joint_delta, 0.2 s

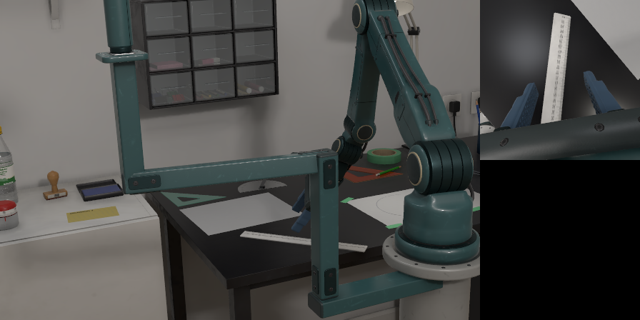R joints 11 47 122 -25 -14 -79, 480 23 64, 48 33 -81, 84 -44 31, 64. Camera -842 674 630, 90 -35 -27, -37 -93 -5

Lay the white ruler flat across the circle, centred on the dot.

R522532470470544632500
